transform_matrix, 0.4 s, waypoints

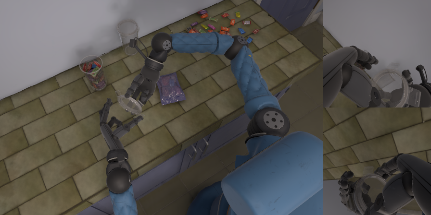R 597 -236 952, 26 97 1, 0 1 -100, 85, tips 16 -5 124, 28 96 126, 6 97 125, -13 42 57. L 607 -200 949, -26 -97 0, -97 26 0, 96, tips 17 13 122, 29 -106 123, 6 -107 125, -13 -40 67. Camera 400 131 1669, 11 -46 -88, -97 -23 0
right matrix: 0.965 -0.003 0.262 0.597 -0.262 0.007 0.965 -0.236 -0.005 -1.000 0.006 0.952; gripper: 0.085; thumb: 0.016 -0.005 0.124; index: 0.028 0.096 0.126; middle: 0.006 0.097 0.125; ring: -0.013 0.042 0.057
left matrix: -0.003 -0.966 -0.259 0.607 -0.002 0.259 -0.966 -0.200 1.000 -0.002 -0.003 0.949; gripper: 0.096; thumb: 0.017 0.013 0.122; index: 0.029 -0.106 0.123; middle: 0.006 -0.107 0.125; ring: -0.013 -0.040 0.067

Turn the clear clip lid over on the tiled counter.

right matrix: 0.966 -0.002 0.259 0.597 -0.259 0.006 0.966 -0.236 -0.004 -1.000 0.005 0.951; gripper: 0.070; thumb: 0.018 0.015 0.127; index: 0.027 0.090 0.127; middle: 0.006 0.091 0.125; ring: -0.013 0.041 0.058
left matrix: -0.002 -0.966 -0.257 0.603 -0.002 0.257 -0.966 -0.216 1.000 -0.001 -0.002 0.948; gripper: 0.089; thumb: 0.017 0.006 0.123; index: 0.028 -0.099 0.125; middle: 0.006 -0.101 0.125; ring: -0.013 -0.039 0.067
